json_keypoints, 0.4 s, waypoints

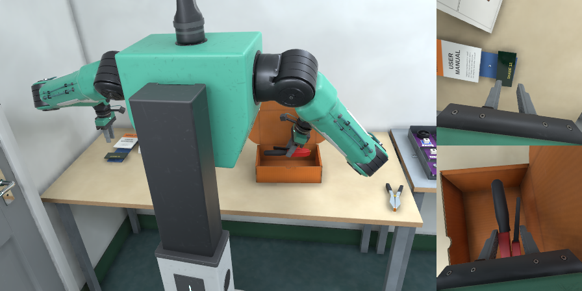R 570 -175 93, 9 43 -90, 97 15 17, 41. L 511 671 126, -1 1 -100, -100 -9 0, 30. Base. Camera -790 -344 925, 82 29 -50, 29 -95 -9
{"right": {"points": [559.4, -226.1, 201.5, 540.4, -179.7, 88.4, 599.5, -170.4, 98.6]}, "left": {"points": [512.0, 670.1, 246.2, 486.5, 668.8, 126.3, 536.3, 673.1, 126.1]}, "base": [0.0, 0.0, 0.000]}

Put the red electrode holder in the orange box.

{"right": {"points": [569.4, -224.9, 153.0, 555.5, -177.8, 40.5, 605.1, -170.0, 49.2]}, "left": {"points": [512.0, 670.1, 246.3, 486.4, 668.8, 126.4, 536.3, 673.1, 126.2]}, "base": [0.0, -0.1, 0.000]}
